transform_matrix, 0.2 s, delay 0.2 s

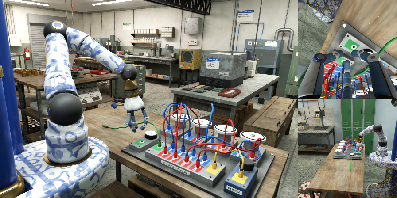R 377 -35 980, 9 -13 -99, 99 9 8, 25, tips 0 -20 146, 18 10 146, -18 10 147. Base. Camera -281 -651 1363, 74 62 -26, 65 -76 3
matrix: -0.076 0.993 0.089 0.377 0.987 0.087 -0.132 -0.035 -0.139 0.078 -0.987 0.980; gripper: 0.025; thumb: 0.000 -0.020 0.146; index: 0.018 0.010 0.146; middle: -0.018 0.010 0.147
base: 0.000 0.000 0.000

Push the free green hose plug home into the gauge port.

matrix: 0.262 0.960 -0.096 0.386 0.955 -0.272 -0.116 0.045 -0.138 -0.062 -0.989 0.986; index: 0.018 0.011 0.147
